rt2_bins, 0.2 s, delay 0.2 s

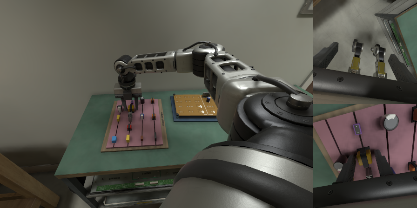R 495 -359 857, 0 0 -100, -72 -69 0, 42. L 388 113 1022, 0 0 -100, 0 -100 0, 110. Base. Head -50 40. Camera 95 -65 1276, 49 -59 -64, -77 -64 0

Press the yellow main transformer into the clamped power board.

0 128 128 128 128 128 128 255 128 128 128 128 128 128 0 128 128 128 128 128
